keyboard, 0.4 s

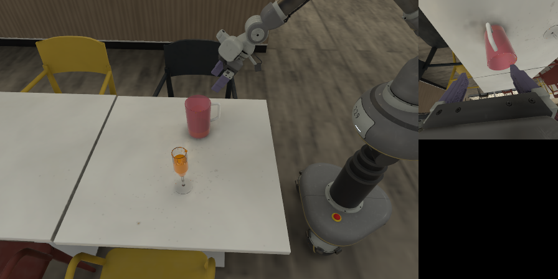R 24 561 803, -56 83 -2, 0 -2 -100, 94. Camera 1524, 0 74 67, 100 0 0

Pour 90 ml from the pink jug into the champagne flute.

esc
